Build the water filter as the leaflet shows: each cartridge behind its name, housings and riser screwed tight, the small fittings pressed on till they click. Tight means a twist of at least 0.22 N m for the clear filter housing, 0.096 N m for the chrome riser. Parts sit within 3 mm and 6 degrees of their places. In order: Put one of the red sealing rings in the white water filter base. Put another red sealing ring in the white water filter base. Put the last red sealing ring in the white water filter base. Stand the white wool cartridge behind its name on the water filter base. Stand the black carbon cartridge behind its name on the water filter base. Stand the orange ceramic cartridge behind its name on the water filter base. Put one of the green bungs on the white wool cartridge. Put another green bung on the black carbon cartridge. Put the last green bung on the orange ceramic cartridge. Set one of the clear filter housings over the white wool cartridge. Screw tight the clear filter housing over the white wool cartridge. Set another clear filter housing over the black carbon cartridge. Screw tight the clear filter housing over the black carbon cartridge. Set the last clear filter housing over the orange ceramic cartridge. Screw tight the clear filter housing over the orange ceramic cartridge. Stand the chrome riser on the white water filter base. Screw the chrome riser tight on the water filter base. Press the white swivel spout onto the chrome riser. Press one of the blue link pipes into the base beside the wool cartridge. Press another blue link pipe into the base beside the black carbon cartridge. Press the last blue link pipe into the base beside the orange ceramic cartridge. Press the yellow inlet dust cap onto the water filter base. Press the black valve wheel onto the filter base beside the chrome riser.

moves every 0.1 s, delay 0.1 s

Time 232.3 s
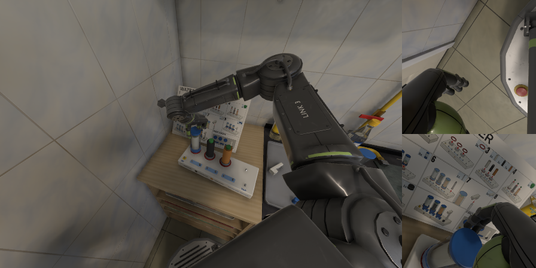C545 R494611363501600500543500590062t515508624i524584626m507584626r490540560l478540554e553535333 L439740204553561441570429489096t515512623i521394624m504394625r487393622l472396602e407622221 E475545

R501500500499446500500
R501499499499447500500r500500502l500500502e549500490
R501499499499449500500r500500502
R501499499499451501500r500500502l500500502
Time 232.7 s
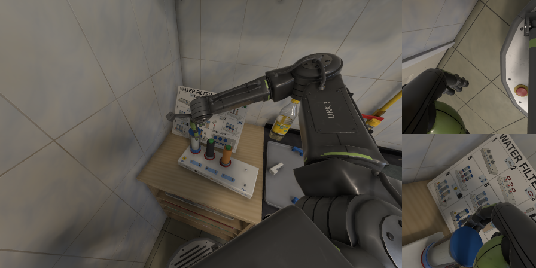C545 R494611363502600500466501594060t515510624i524584625m507584625r490540564l478539557e572535329 L438740204553561441570429489096t515512623i521394624m504394625r487393622l472396602e406622221 E475545

R501500500499457501500r500500502e523498491
R501499501499465501500
R500498501500470500500l501500501
R500499500500472500500
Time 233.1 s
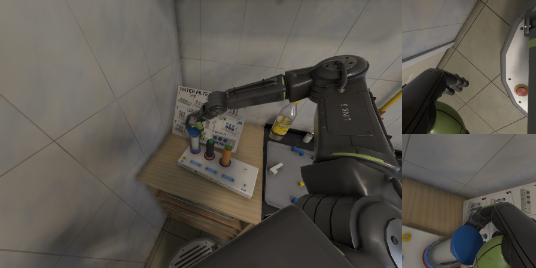C545 R494612363501600500421501562060t515510624i524584625m507584625r490540566l478539559e579535326 L438741204553561441570429489096t515512623i521394624m504394625r487393622l472396602e407622221 E475545

R500499499500471500500e507518501
R499499499499470500500e508532503
R500500498499469500500e504535504
R500500498499467501500
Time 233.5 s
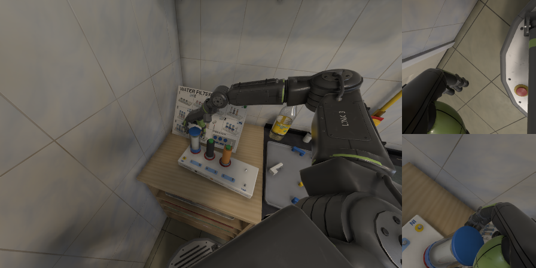C545 R493611363501600500404501528060t515510624i524584625m507584625r490540566l479539559e581542327 L438740204553561441570429489096t515512623i521394624m504394625r487393622l472396602e407622221 E475545

R500500498499462500500
R499498498500458500500
R498499498500453500500
R499499498500449500500e456509514
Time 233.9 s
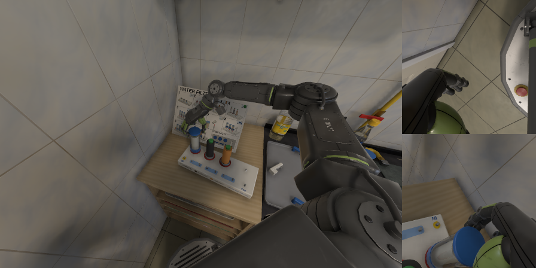C545 R494611363501600500407501463060t515510624i524584625m507584625r490540566l479539559e573553331 L438740204553561441570430489096t515512623i521394624m504394625r487393622l472396602e406622221 E475545

R500499498499446500500
R500497498499447499500
R500498498500454499500e449500506
R500498498501464499500
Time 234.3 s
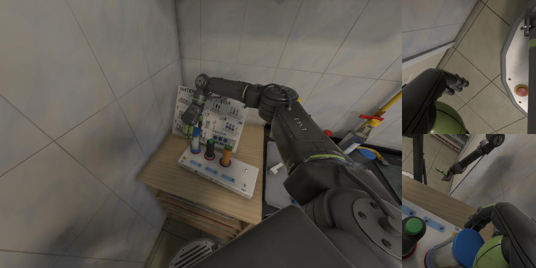C545 R494611363500600499458499409060t515510624i524584625m507584625r490540566l479539559e552555335 L439740204553561441570429489096t515512623i521394624m504394625r487393622l472396602e407622221 E475545

R501498499501479499500
R501499499500492499500
hold
hold
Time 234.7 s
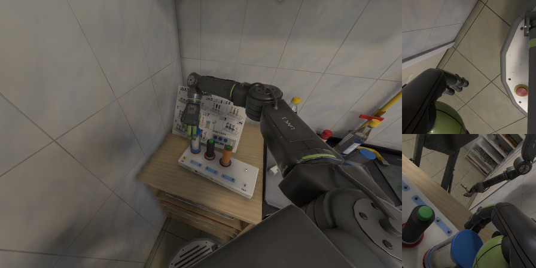C545 R494611363500600500476500403060t515509624i524584625m507584625r490540566l479539559e546555336 L439740204553561441570429489096t515512623i521394624m504394625r487393622l472396602e407622221 E475545

hold
hold
R501498500501503500500t500505500i500494500m500495500
R501498501501506500500
R501499501500514500500t500505500i500495500m500495500
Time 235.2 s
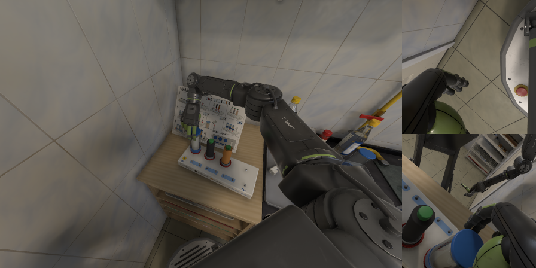C545 R494611363500600500473501404055t515511624i524581625m507581625r490540566l479539559e547555336 L439740204553561441570429489096t515512623i521394624m504394625r487393622l472396602e407622221 E475545

R501500499500522500500t500499500i500499500m500495500
R501500499501531500500t501503500m499499500e532498499
R501500500501539501500t501508499i500497500m499498499r500500498l500500499
R501500501501546501500t502514499i500494500m499496499r500500497l500500497
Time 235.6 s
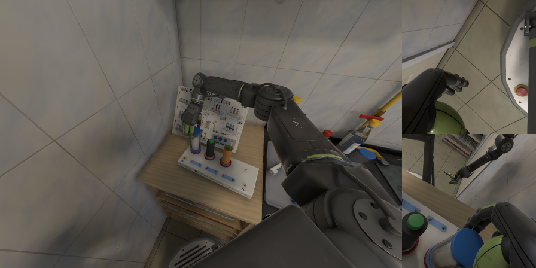C545 R494611363501600501440501420052t515512624i524579625m506579625r490540566l479539559e560555335 L439740204553561441570429489096t515512623i521394624m504394625r487393622l472396602e407622221 E475545

R501500500501550501500m500494499r500500497e548493488
R501500500501551501500t501513499i499492499m500492499r500500497l501500497
R501500500501550501500r500500497e535485487
R501499501501545501500r500500497l501501498e524479489
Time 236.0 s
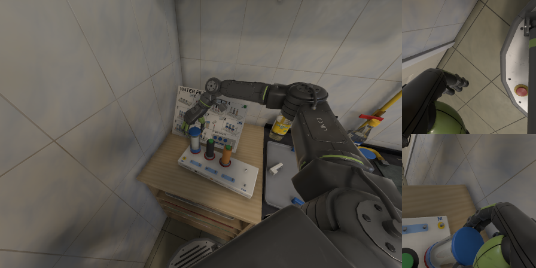C545 R493611364501600500402501480050t515515624i524579625m506579625r490540562l479540556e577551330 L438740204553561441570429489096t515512623i521394624m504394625r487393622l472396602e407622221 E475545

R502499501501538501500r500500497l500500498
R502499501501535501500
R502499501501533500500r500501497l500500498
R502500500501532500500e503495498
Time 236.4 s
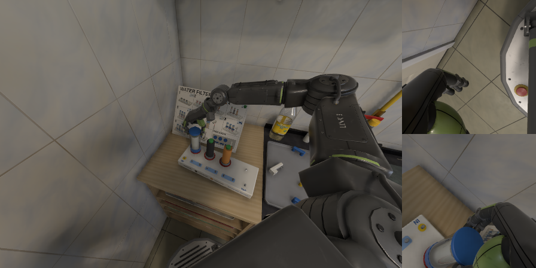C545 R493611364501600500405501530050t516514624i524579625m506579625r490540559l479540554e582544327 L439740205553561441570429489096t515512623i521394624m504394625r487393622l472396602e407622221 E475545

R502500500501532500500e500507501
R502500500501534500500t499513498r499501499l500501499
R501500501501538500500
R501500501501542500500
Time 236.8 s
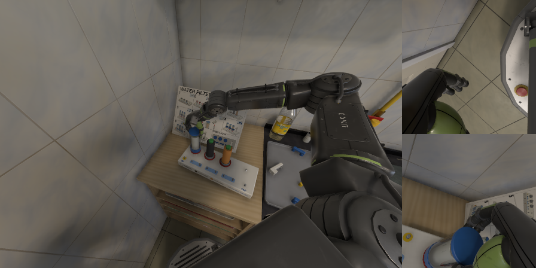C545 R493611364501600500430501571050t516514624i524579625m506579625r490541557l479540552e581544327 L439740205553561441570429489096t515512623i521394624m504394625r487393622l472396602e407622221 E475545

R502499501501547500500t498513498r500502499l500501499
R502499501501551500500e462496512
R502499501502552500500
R502498500502552499500
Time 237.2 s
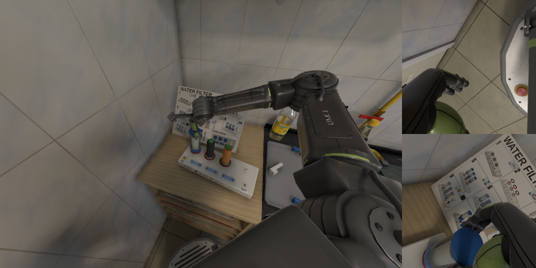C545 R494611364500600500499500600050t516513624i524577625m506577625r490543556l478542551e565543333 L439740205553561441570429489096t515512623i521394624m504394625r487393622l472396602e406622221 E475545

R502498500501552499500i499495500m500496499e453504508
R502498500501553500500
R503498500501552500500e457498501
R503498499501550500500e457487497
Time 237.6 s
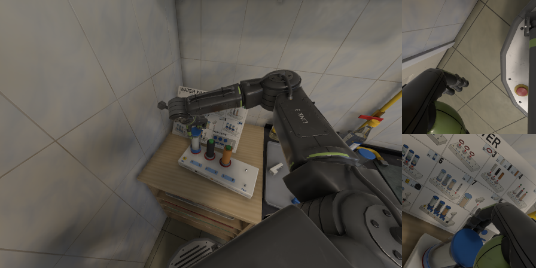C545 R494612364500600500569500573050t514512624i524577625m506577625r490543556l478542551e547545335 L439741204553561441570429489096t515512623i521394624m504394625r487393622l472396602e407622221 E475545

R503497499501542499500e464488496
R502497500501531500500t502515499e477492496
R502498500500517500500
Rt504516499
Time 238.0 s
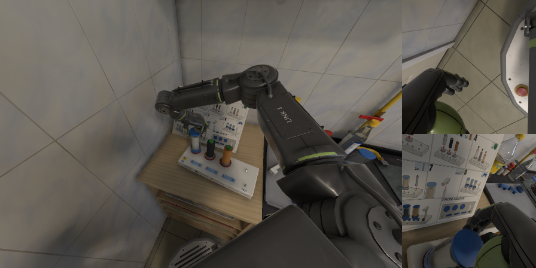C545 R494612364501600501596499527050t513512624i524577626m506578625r490543556l478542551e537542334 L439741204553561441570429489096t515512623i521394624m504394625r487393622l472396602e408622221 E475545

hold
hold
R501499500500500500500
hold
